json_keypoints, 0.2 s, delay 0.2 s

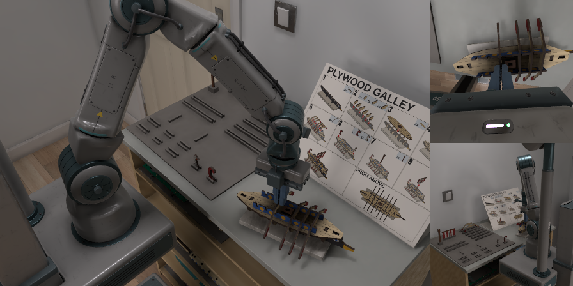R 373 -278 108, 0 -1 -100, 25 -97 1, 3. Base. Camera -158 -674 840, 50 58 -65, 73 -68 -5
{"arm": {"points": [372.8, -276.8, 228.2, 370.1, -266.8, 108.1, 375.7, -289.0, 108.3]}, "base": [0.0, 0.0, 0.000]}

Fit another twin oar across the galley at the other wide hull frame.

{"arm": {"points": [372.8, -277.7, 217.2, 370.7, -268.2, 97.2, 375.6, -287.6, 97.2]}, "base": [0.1, 0.0, -0.001]}
